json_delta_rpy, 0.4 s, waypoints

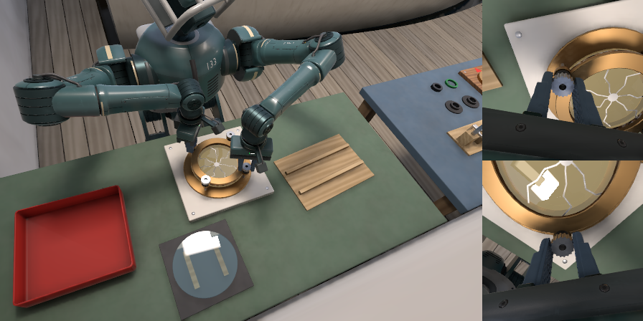R 298 -63 942, 0 -2 -100, 81 -59 1, 27. L 427 65 943, 1 0 -100, -40 -92 0, 26. Base. Camera 785 -196 1652, -45 30 -84, 39 91 11

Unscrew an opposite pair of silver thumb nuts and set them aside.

{"right": {"position": {"x": 0.9, "y": 0.4, "z": 0.0}, "rotation": {"roll": 0.8, "pitch": 0.0, "yaw": 57.0}, "grip": 0.15}, "left": {"position": {"x": 0.6, "y": -0.9, "z": -1.0}, "rotation": {"roll": 0.0, "pitch": 0.0, "yaw": 56.9}, "grip": 0.15}, "base": {"forward": -0.1, "left": 0.0, "turn_left": 0.0}}
